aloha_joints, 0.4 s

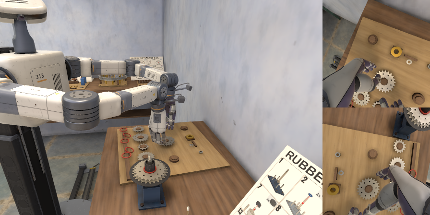R joints 83 0 -89 65 84 -81 160, 589 131 96, 9 68 -73, -4 -73 -69, 96, tips 15 -9 124, 21 102 125, 4 103 126, -13 104 122, -28 102 103. L joints 83 46 -88 85 90 -81 125, 595 210 96, -2 -69 -72, -5 -72 69, 31, tips 24 -57 117, 21 -103 125, 4 -103 125, -12 -104 122, -28 -102 103. Torso joints 681. Base. Camera 734 -654 526, -19 91 -36, 98 21 0
[1.442, 0.806, -1.534, 1.485, 1.574, -1.419, 2.187, 0.33, 0.024, -0.057, 0.117, 0.021, -0.103, 0.125, 0.004, -0.103, 0.125, -0.012, -0.104, 0.122, -0.028, -0.102, 0.103, 1.457, 0.004, -1.559, 1.135, 1.469, -1.416, 2.790, 1.00, 0.015, -0.009, 0.124, 0.021, 0.102, 0.125, 0.004, 0.103, 0.126, -0.013, 0.104, 0.122, -0.028, 0.102, 0.103, 0.681, 0.000, 0.000, 0.000]

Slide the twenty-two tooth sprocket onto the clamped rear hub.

[1.440, 0.805, -1.534, 1.487, 1.569, -1.414, 2.191, 0.32, 0.024, -0.057, 0.117, 0.021, -0.103, 0.125, 0.004, -0.104, 0.126, -0.013, -0.104, 0.122, -0.028, -0.102, 0.104, 1.451, 0.007, -1.553, 1.134, 1.472, -1.411, 2.799, 0.93, 0.017, 0.002, 0.125, 0.021, 0.103, 0.125, 0.004, 0.103, 0.126, -0.013, 0.104, 0.122, -0.028, 0.103, 0.104, 0.681, 0.000, 0.000, 0.000]
